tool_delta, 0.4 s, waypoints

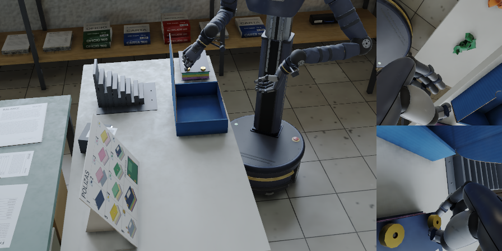R -19 1177 1963, -35 91 25, -58 0 -81, 10, tips 15 30 124, 15 65 125, 6 45 62, -10 43 56, -22 41 51. L 304 1140 1734, -97 21 8, -21 -98 2, 24, tips 15 -28 124, 21 -66 125, 4 -66 125, -12 -67 122, -28 -69 109. Base. Camera 2046, -1 62 78, 100 2 0

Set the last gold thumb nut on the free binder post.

R499499501509500518499t500499500i500501500m500499501r500500500l500500500 L500500500500500500501t500500500i500500500m500500500r500500500l500500500 B500500500
